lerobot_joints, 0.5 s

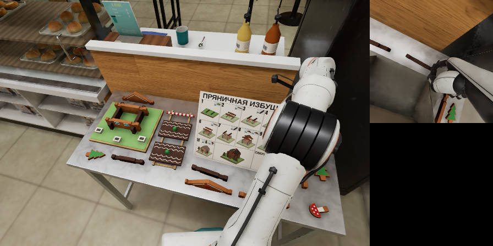R joints 34 35 81 -20 77 -28, 545 -301 92, -53 31 -79, 70 -36 -61, 0, tips 46 111 134, 41 156 172, 7 57 91, -14 54 84, -31 53 78. Torso joints 528. Base. Camera 60 41 837, 60 6 -80, -2 -100 -9
{"j1.pos": 34.1, "j2.pos": 35.2, "j3.pos": 80.6, "j4.pos": -20.1, "j5.pos": 76.5, "j6.pos": -27.9, "grip.pos": 0, "thumb_x.pos": 46.1, "thumb_y.pos": 111.0, "thumb_z.pos": 133.9, "index_x.pos": 40.9, "index_y.pos": 156.4, "index_z.pos": 172.0, "middle_x.pos": 7.5, "middle_y.pos": 57.2, "middle_z.pos": 91.0, "ring_x.pos": -14.0, "ring_y.pos": 53.8, "ring_z.pos": 83.7, "little_x.pos": -31.0, "little_y.pos": 53.4, "little_z.pos": 77.5, "t1.pos": 528.2, "forward.pos": 0.0, "left.pos": 0.0, "turn_left.pos": 0.0}

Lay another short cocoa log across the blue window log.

{"j1.pos": 40.5, "j2.pos": 39.3, "j3.pos": 74.1, "j4.pos": -21.5, "j5.pos": 79.6, "j6.pos": -35.1, "grip.pos": 0, "thumb_x.pos": 46.0, "thumb_y.pos": 111.1, "thumb_z.pos": 133.8, "index_x.pos": 40.8, "index_y.pos": 156.3, "index_z.pos": 172.0, "middle_x.pos": 7.5, "middle_y.pos": 57.3, "middle_z.pos": 90.9, "ring_x.pos": -14.0, "ring_y.pos": 53.8, "ring_z.pos": 83.7, "little_x.pos": -30.7, "little_y.pos": 53.5, "little_z.pos": 77.4, "t1.pos": 528.2, "forward.pos": 0.1, "left.pos": -0.1, "turn_left.pos": 0.0}
